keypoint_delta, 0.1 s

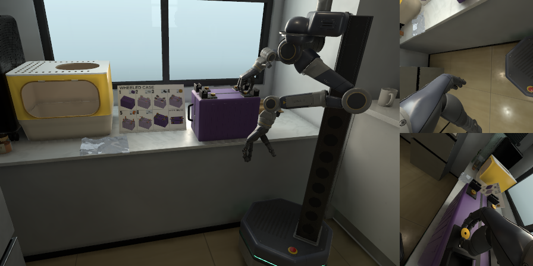R 280 429 1556, 0 100 0, -99 0 -12, 19, tips 15 31 123, 23 64 125, 6 65 125, -10 42 57, -22 42 51. L 284 579 1050, 25 86 -44, 80 -44 -41, 96, tips 15 12 123, 21 -106 124, 4 -106 125, -13 -107 122, -28 -104 102. Base. Camera 1392, 1 41 91, 100 -3 0

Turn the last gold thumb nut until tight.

R499500500487501491517501509t502518493i498490497m499490496r500501499l501499500 L500500500 B500500500
